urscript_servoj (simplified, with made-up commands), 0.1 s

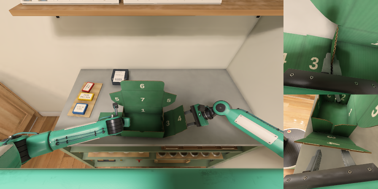R joints 15 57 -40 106 95 -55 91, 462 -233 934, 6 72 -69, 95 18 26, 51. L joints 33 36 -77 113 6 -74 76, 499 113 877, 57 -5 -82, -5 -100 2, 2. Torso joints 809. Base. Head 0 52. Camera 129 -1 1593, 62 0 -79, 0 -100 0
right: servoj([0.2620, 0.9997, -0.7023, 1.8573, 1.6658, -0.9591, 1.5967])
right: rq_move(136)
left: servoj([0.5755, 0.6347, -1.3420, 1.9642, 0.1132, -1.2885, 1.3303])
left: rq_move(249)
set_torso([0.809])
set_base([0.000, 0.000, 0.0000])
set_head([-0.0010, 0.9006])

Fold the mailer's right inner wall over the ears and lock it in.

right: servoj([0.2715, 0.9726, -0.7013, 1.8773, 1.6533, -0.9597, 1.4661])
right: rq_move(137)
left: servoj([0.5654, 0.6286, -1.3473, 1.9551, 0.0722, -1.2903, 1.3474])
left: rq_move(255)
set_base([0.000, 0.000, -0.0002])
